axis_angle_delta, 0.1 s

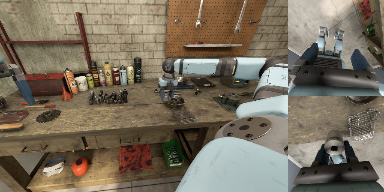R 405 -624 163, 0 0 -100, -70 -72 0, 44. L 432 -31 383, 0 0 -100, 0 -100 0, 94. Camera 125 -71 499, 55 -68 -49, -78 -63 0

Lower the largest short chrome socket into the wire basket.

right position: -4.9 -2.6 0.1; rotation: -0.62 0.58 -0.53 0.1; gripper: 3.8
left position: 0.0 0.0 0.0; rotation: -0.30 -0.95 0.00 0.1
